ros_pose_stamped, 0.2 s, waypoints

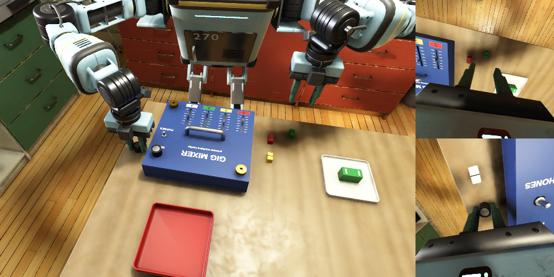R 566 -221 849, -1 0 -100, 12 99 0, 26. L 474 226 975, 0 -1 -100, 14 99 -1, 42. Base. Camera 1013 -10 1420, -65 -2 -76, -5 100 2
right_pose: {position: {x: 0.5662, y: -0.2208, z: 0.8495}, orientation: {x: -0.059, y: -0.998, z: -0.001, w: 0.004}}
right_gripper: {position: 0.0259}
left_pose: {position: {x: 0.4743, y: 0.2264, z: 0.9753}, orientation: {x: -0.069, y: -0.998, z: 0.005, w: 0.001}}
left_gripper: {position: 0.0421}
base: {forward: 0.0000, left: 0.0000, turn_left: 0.000}

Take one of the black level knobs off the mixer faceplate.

right_pose: {position: {x: 0.5662, y: -0.2209, z: 0.8425}, orientation: {x: -0.058, y: -0.998, z: -0.004, w: 0.007}}
right_gripper: {position: 0.0000}
left_pose: {position: {x: 0.4742, y: 0.2264, z: 0.9752}, orientation: {x: -0.064, y: -0.998, z: 0.003, w: 0.007}}
